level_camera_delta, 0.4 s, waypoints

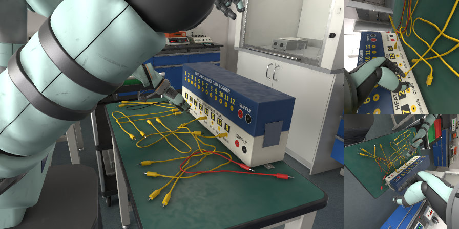R 117 6 504, 54 80 -26, -24 44 87, 8, tips 13 25 105, 13 54 105, 6 37 63. L 47 376 919, 45 77 45, -70 -1 72, 8, tips 12 -24 104, 13 -54 106, 5 -37 62. Base. Camera 458, 0 39 92, 100 1 0

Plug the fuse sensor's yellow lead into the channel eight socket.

R500500500500500500499t500500500i500500500m500501499 L490531510501492502501t499500500i500500500m500500500 B500500500
